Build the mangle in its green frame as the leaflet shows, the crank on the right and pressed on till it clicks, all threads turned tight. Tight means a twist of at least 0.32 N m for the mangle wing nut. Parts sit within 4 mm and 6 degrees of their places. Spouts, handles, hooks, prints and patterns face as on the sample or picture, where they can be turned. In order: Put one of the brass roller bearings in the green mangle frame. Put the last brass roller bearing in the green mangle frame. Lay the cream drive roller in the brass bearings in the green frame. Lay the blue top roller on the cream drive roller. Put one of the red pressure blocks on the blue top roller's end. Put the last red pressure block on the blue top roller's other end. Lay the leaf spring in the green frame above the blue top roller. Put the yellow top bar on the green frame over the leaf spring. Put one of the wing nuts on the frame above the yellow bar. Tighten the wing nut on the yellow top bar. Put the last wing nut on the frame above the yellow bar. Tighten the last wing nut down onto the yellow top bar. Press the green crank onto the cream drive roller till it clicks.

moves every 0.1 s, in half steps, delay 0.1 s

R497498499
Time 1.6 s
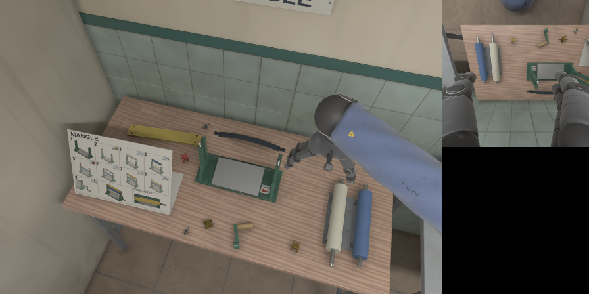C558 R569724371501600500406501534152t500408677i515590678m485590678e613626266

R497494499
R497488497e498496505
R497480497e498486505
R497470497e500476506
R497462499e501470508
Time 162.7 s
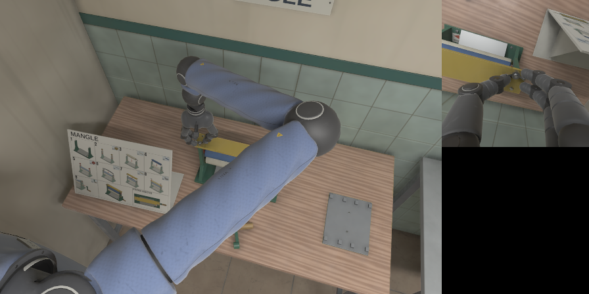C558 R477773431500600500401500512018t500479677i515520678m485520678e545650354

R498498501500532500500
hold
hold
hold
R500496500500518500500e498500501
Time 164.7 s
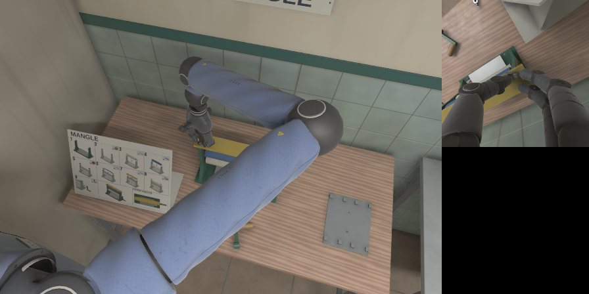C558 R478772430499600500435500576009t500484675i515517677m485514676e546648353

R496442500501488497500t500503499i500494498m500499500e496450500
R496416495499478498500t500492502i500503500m500506502e496428495
R493406488499460498500t500480504i500516503m500517503e501428487
R488434460500450500500t500474504i500523503m500523503e510456477
R484472429500446500500t500479502i500520501m500519501e522478465
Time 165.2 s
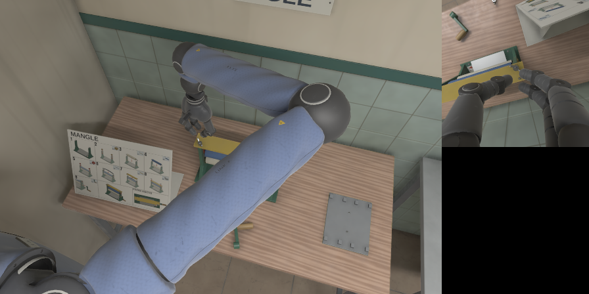C558 R478755429501600500418500557019t500479675i515520677m485521677e545634352

R480506404500444500500i500512500e529498460
R477524393498444501500m500505500e528508463
R475530387497444499500e529516464
R472530386498444501500e525518466
R474532390498446501500e525518466
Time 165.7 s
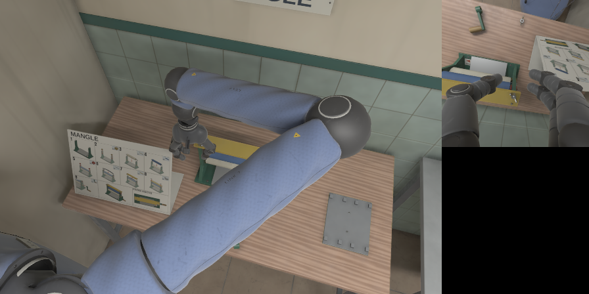C558 R473759403501600500400501509051t500462676i515536678m485536678e552632342

R476536393500446500500e522522469
R479542401500446500500e520530475
R481548411498444501500e518536480
R481556421498444501500e513540488
R484562429499446498500e510548494
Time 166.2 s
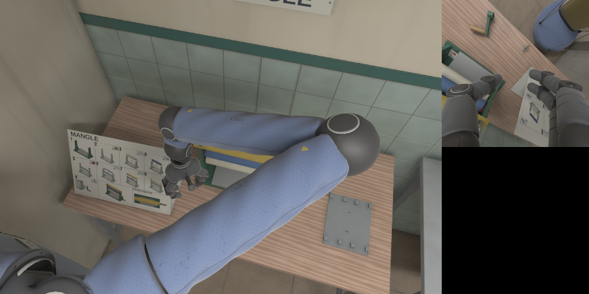C558 R468769380500600500406500465051t500462676i515536678m485536678e556638337

R486568441500446500500e507558495
R488576449500446500500e506562498
R490584459500444500500e504564498
R491590467500446500500e504570498
R493596477500446500500e500572500
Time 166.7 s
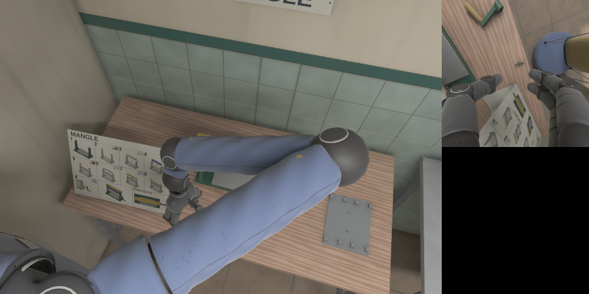C558 R465791364501600500439500420051t500462676i515536678m485536678e557652338

R495594487502448499500e500574496
R498586494502456499500e504588479
R500574496502464499500e509580470
R500556496500474500500
R497536499502482499500
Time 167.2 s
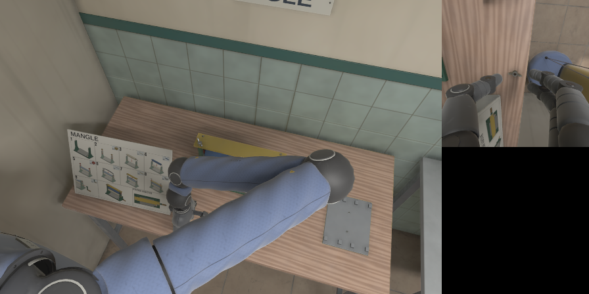C558 R465814361501600499476500403051t500462676i515536678m485536678e556673337

R496518502502490499500
hold
hold
hold
hold
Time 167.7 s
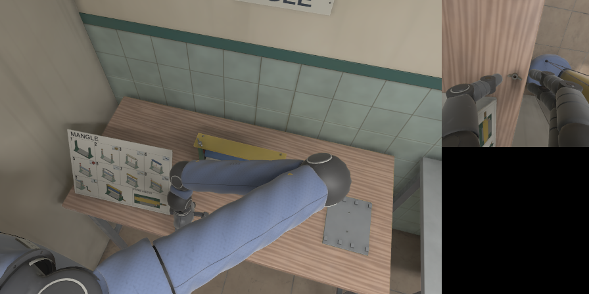C558 R465818362501600500482500402051t500462676i515536678m485536678e555676337

hold
hold
R492514501501498502500
R487532501499498503500t500502500i500498500m500498500
R487544501t500503500
R492542501i500497500m500497500
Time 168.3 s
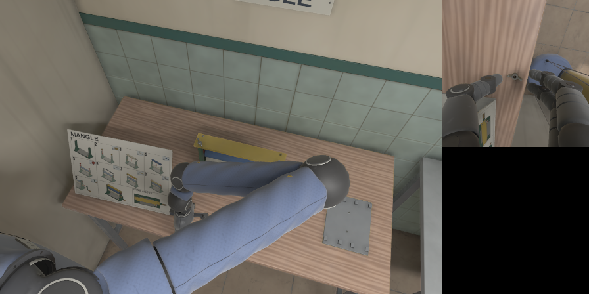C558 R464820362500600500482500402051t500462676i515536678m485536678e555679337

R496536500t500505500i500490500m500495500
R497526497t500505500i500496500m500495500
R497514497t500505500i500496500m500495500
R497504499t500505500i500496500m500495500
Rt500501500i500500501m500499500
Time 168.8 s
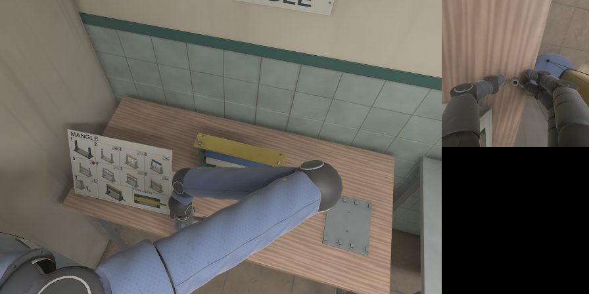C558 R463830362500600499482499402038t500469676i515529678m485530678e553686338

Rt500502499i500498499m500498499
Rt500505499i500497499m500495499
Rt500507498i500496498m500494498
R497494499
R497476499t500507498i500496499m500492498e507482497
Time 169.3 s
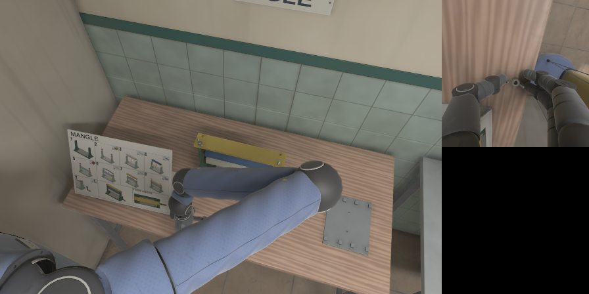C558 R463830362500600499482499402033t500472676i515525677m485530678e553686338

R497454499e513468495
R497434499i500498500e514454497
R501424502500496500500e518448491
R525422513500486500500m500491498e524440475
R550428527500474500500e534434458
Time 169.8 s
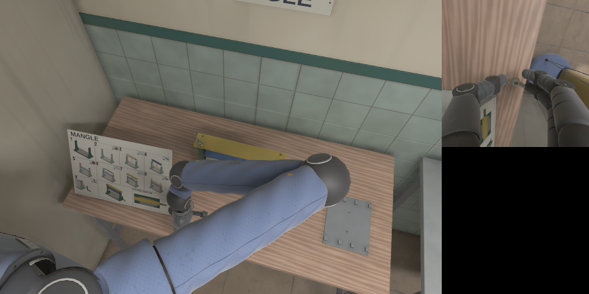C558 R464816362500600500485500401031t500472676i515522676m485530678e555677338

R572436539500466500500e539428447
R584444546500460500500
R587446549500458500500
R589446548500456500500
R587446549500456500500e522448454
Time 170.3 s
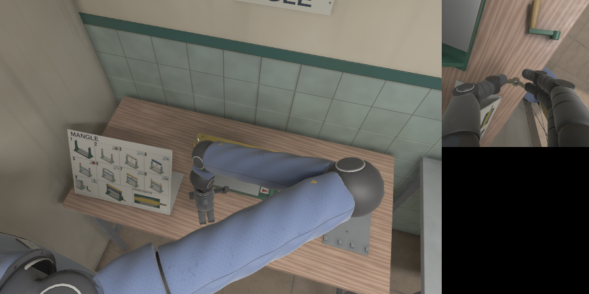C558 R482802372499600500514500401031t500472676i515522676m485530678e564660325

R587446549499456498500e516454461
R587444549501458497500e519478451
R589444548501458497500e517490452
R590446545499456498500e512480465
R589446548500456500500e507468475
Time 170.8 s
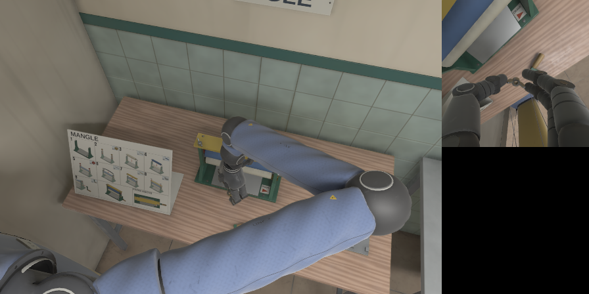C558 R509787386499600499555500416031t500472676i515522676m485530678e569650312

R586444551502458499500
R588446550501458497500
R589446548501456497500
R586446547499456498500
R583448544499460498500e495472509
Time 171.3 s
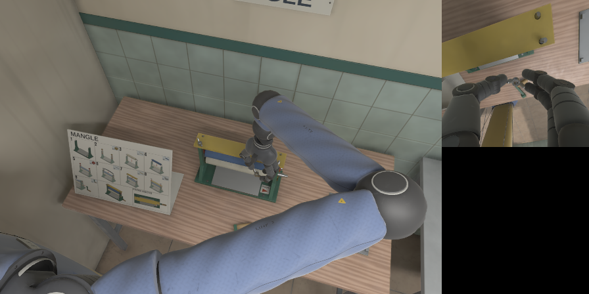C558 R533773399499600499583500444031t500472676i515522676m485530678e570642308

R578452542501462497500e492468512
R561464533501470497500e493480514
R544478523501476497500e493494516
R523496514501486497500e496502512
R509510505e496508512
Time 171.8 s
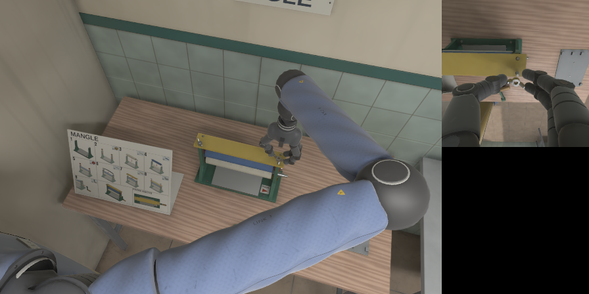C558 R550764408500600498595500469031t500473676i515522676m485530678e568635310

R502510499500498500500
hold
hold
hold
R496496500
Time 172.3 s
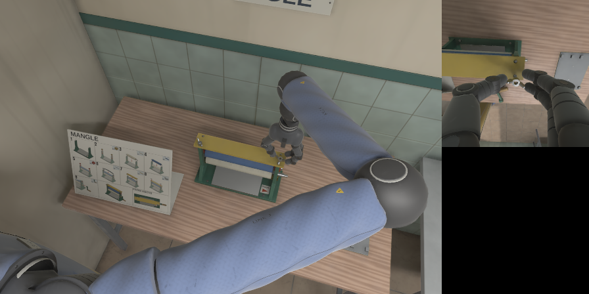C558 R551766409500600498596500471031t500472676i515522676m485530678e568636311

hold
R496496500
R496496500
hold
hold
hold
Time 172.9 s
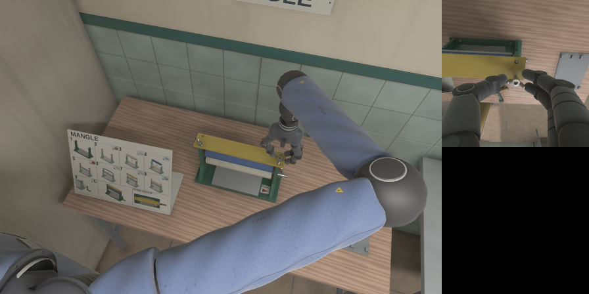C558 R550766409500600498596500470031t500472676i515522676m485530678e568636311

hold
hold
hold
hold
hold
R498496496
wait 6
R496502500498498496500
R494506502498496494500
R494506502
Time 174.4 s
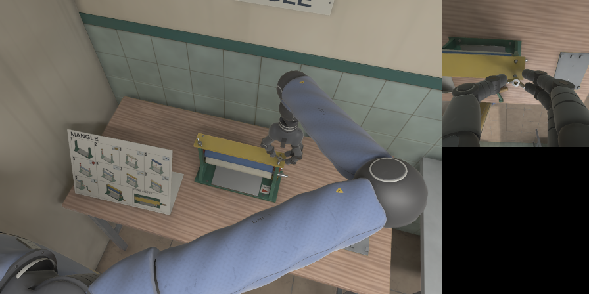C558 R550767409501600498596499471031t500472676i515522676m485530678e568636311

R496502500
R497500497
hold
hold
hold
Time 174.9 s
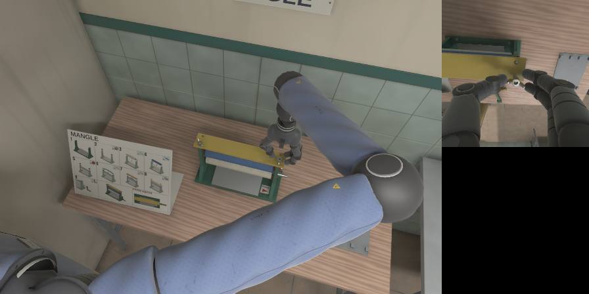C558 R550768409502600497596497472031t500472676i515522676m485530678e567636313

R496498500502506499500
R496500502500512500500
R499504498500524500500
R501504497499534498500
R501504497500542500500
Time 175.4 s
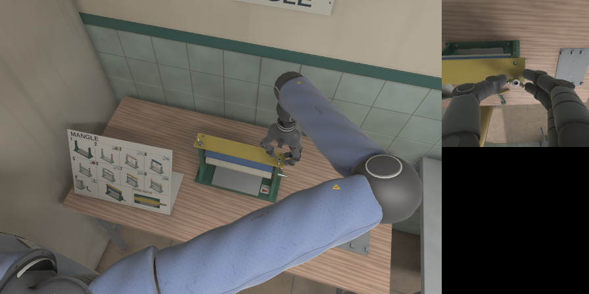C558 R550769409502600497592497460031t500473676i515522676m485530678e568637313

R500502500500544500500
R501504497500546500500
R500506496500546500500
R500504496500542500500e502512499
R500502496500534500500
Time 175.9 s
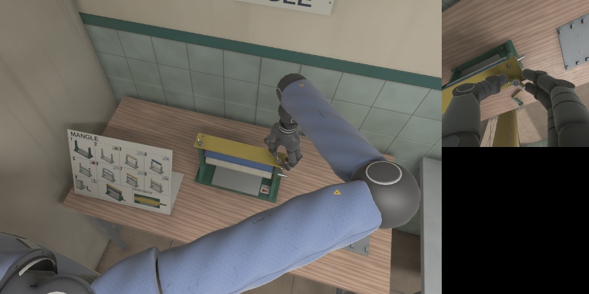C558 R551771409501600497569497427031t500473676i515522676m485530678e568641312

R499500498500520500500
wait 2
Rt500504499m500493498
Rt500501500m500497500
Rt500499500i500501500m500501500
Rt500498500i500502500m500502500
Rt500497500i500504500m500503500
Rt500496500i500504500m500504500
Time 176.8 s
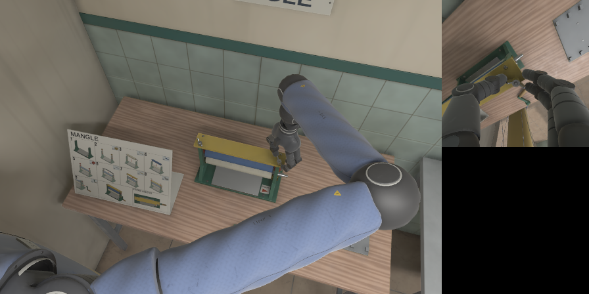C558 R551772409500600497559497419033t500471676i515523676m485531678e568642312

Ri500506501m500502500
Rt500497500i500506501m500499500
R494494496502502499500i500506501m500499500
R488492487504502498500i500504501
R482490477506500500500t500503501i500498501m500496500
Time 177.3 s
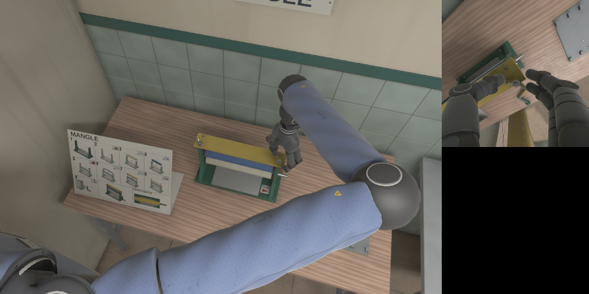C558 R551772409500600497559497419042t500467676i515530677m485533678e569642312

R482492473t500501500i500499500m500498499
R490496476t500505499i500496499m500495499
R507498497t500501500i500499500m500499500
R524498516t500505499i500497500m500496500
R535496516t500500501i500499501m500499501
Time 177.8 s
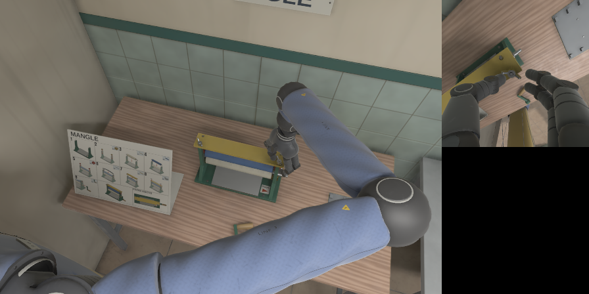C558 R550771404501600500559500419036t500470676i515529677m485529677e571642305

R540496503t500502500i500498500m500498500
R536496483t500499500i500501500m500500501
R528496467t500501500
R510496457i500501500e510502466
R492496456e509498464
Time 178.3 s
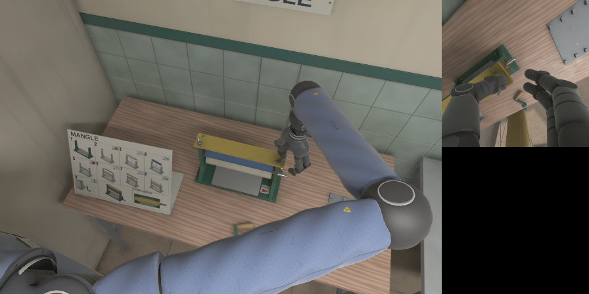C558 R559771404500600500559500419037t500468677i515528678m485528678e572643302

R474496463m500500499e506500474
R461498473t500503499e504504488
R454496493e499504509
R454498508t500501500e496502521
R462498524
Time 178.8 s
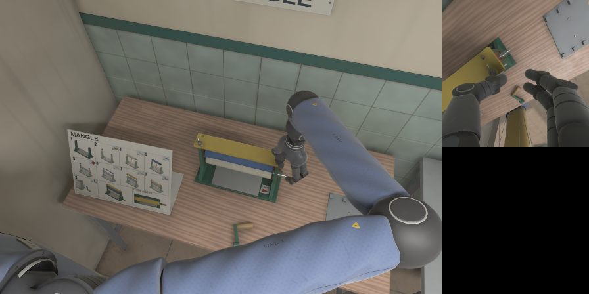C558 R554771396501600500558500419033t500473676i515528678m485528678e573642297

R476498536t500497501
R495498541
R514498540t500495501
R529496527t500495501
R538496513t500495501
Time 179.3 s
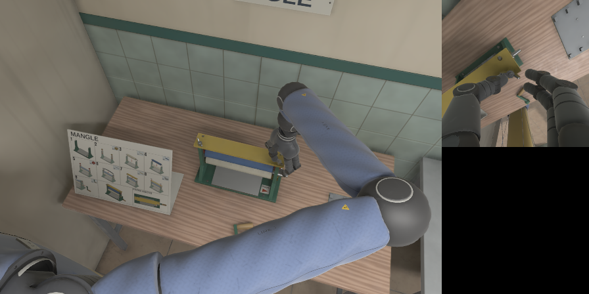C558 R550771404500600499559499419033t500473676i515528678m485528678e571642306

R538496493t500498501
R534496477
R520496466
R507496458t500503499e510502466
R487496458t500505499e508498471
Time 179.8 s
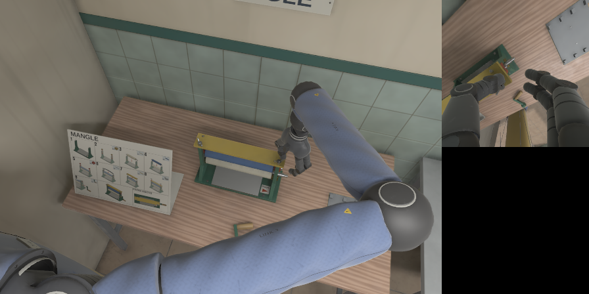C558 R559771403500600500559500419040t500466678i515528678m485528678e572643302

R471498462
R455498475t500504499
R452496494
R457496516t500501500
R465498530t500500501i500498500m500498500
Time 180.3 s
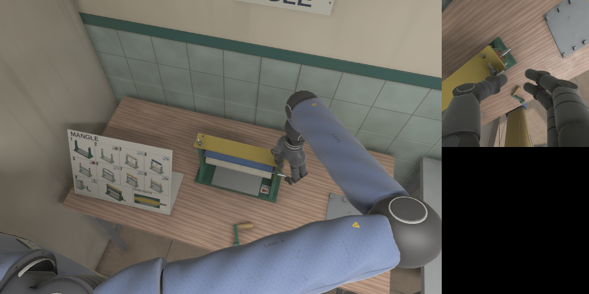C558 R554771396501600500558500419033t500472676i515528678m485528678e573642297

R480498541t500501500
R496498543t500505499i500494499m500495499
R501498530t500496501i500499500m500499500
Rt500494502
Rt500490503
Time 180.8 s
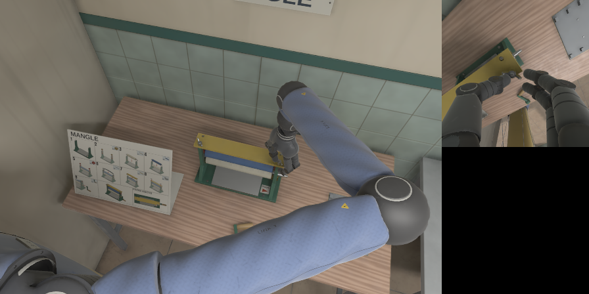C558 R549771405500600499559499419023t500479675i515525677m485525677e571643306

hold
R500496500t500498500
R512496508t500501499
R523496514t500500499i500502500m500503500
R534496508e499498503
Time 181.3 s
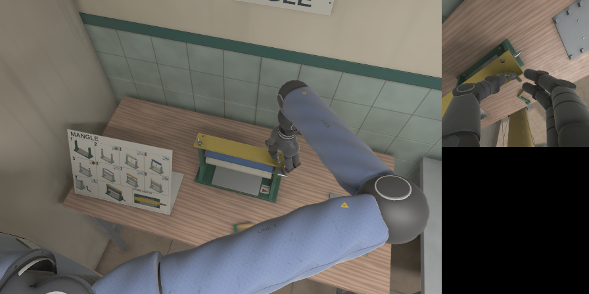C558 R550771405500600500559499419033t500470677i515526678m485526678e570643307

R538496493e503498490
R534496477
R523496467
R507496460t500503499
R494496459
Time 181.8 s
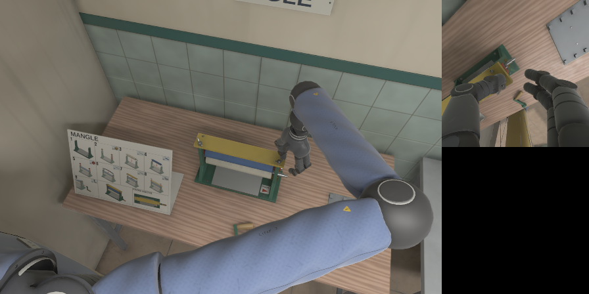C558 R559771403500600500559500419038t500468677i515528678m485528678e571642303

R477496464
R465496473t500504499
R456498488
R456498503t500502500
R462498518t500499501
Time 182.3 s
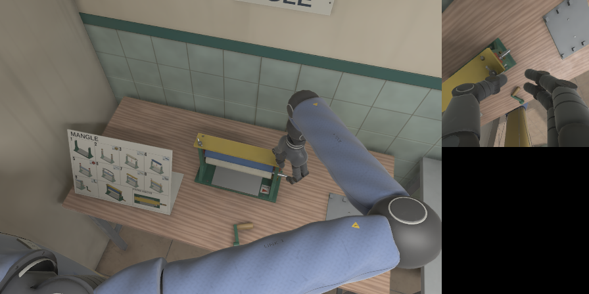C558 R554771396501600500558500419032t500473675i515528678m485528678e573643297

R472498531t500499501i500498500m500498500e490496539
R486498538t500501500i500497499m500497499
R497496540500498500500t500507498i500492498m500492498
R502498525500490500500t500496502i500500501m500499501
R502498510502484499500t500499502i500499501m500499501
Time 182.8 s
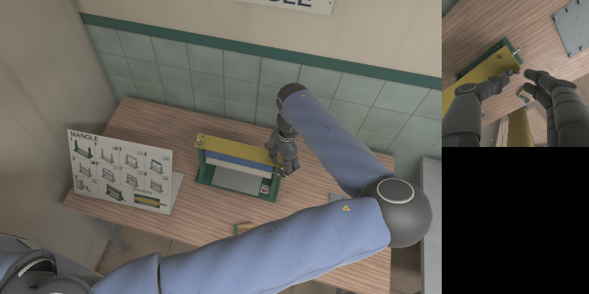C558 R549771404500600499559499419023t500479674i515525677m485525677e571642305

R498500501502488499500t500498503i500498502m500498502
R496500502i500496500m500496500
R494502502500498500500i500496500m500495500
R494500502500500500500t500506498i500495498m500496498
R494500500500506500500t500499500i500498500m500498500
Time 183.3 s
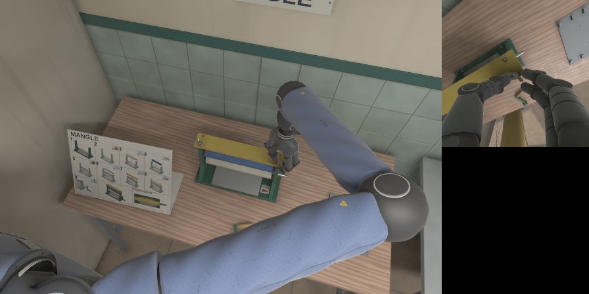C558 R549772406500600500566500424019t500479677i515521678m485521678e570642307

R494498500500514500500t500499500
R495496498500532500500i500501501
R496496500500550500500
R494498502500568500500e500512504
R495498504500580500500
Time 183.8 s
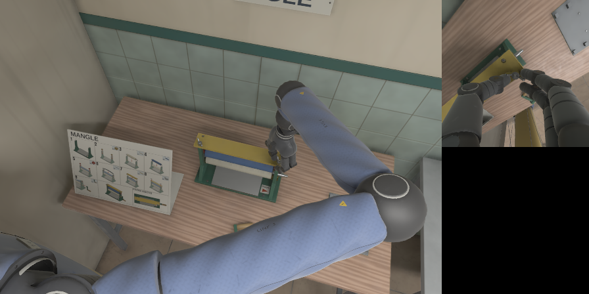C558 R548772406500600500548500412018t500479677i515519678m485520678e570644307

R496496506500586500500
R498496505500586500500
R500496504500586500500e501516502
R500496504500588500500
R500496504500588500500
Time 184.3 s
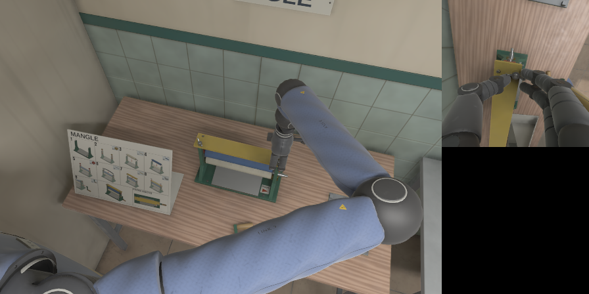C558 R548772408500600500474500403018t500479676i515520678m485520678e570647307

R499498503500586500500t500500501
R501496502500586500500e499514503
R501496502500586500500
R503496503500586500500
R503496501500586500500
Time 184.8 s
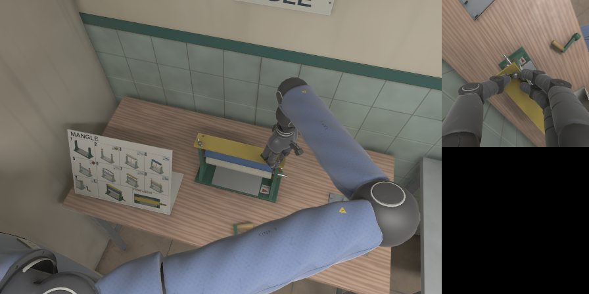C558 R549772409500600500413500450018t500479677i515520678m485520678e571651307

R502498499500578500500t500500499
R500498500500568500500
R500496500500564500500
R502496499500558500500
R500496500500538500500i500499500e497470510
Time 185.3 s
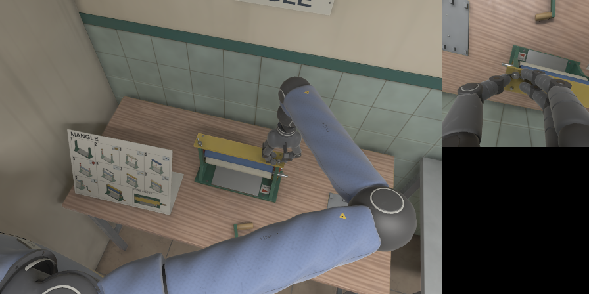C558 R550772409500600500401500516018t500479677i515520678m485520678e571655306

hold
hold
Ri500499499
R497496499500504500500
R499494498500522500500
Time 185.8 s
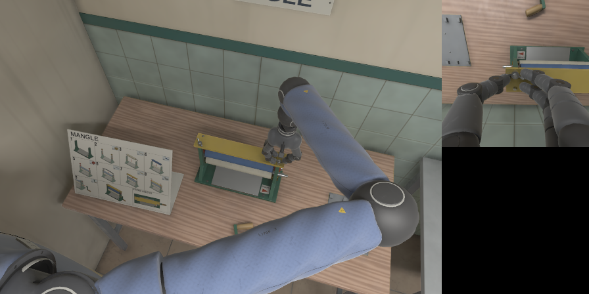C558 R550772409500600500405500532018t500478677i515519678m485520678e571651307

R501494497500540500500t500501500
R501494497500552500500
R499492498500550500500t500501500e499496503
R497494499500534500500e497490508
hold
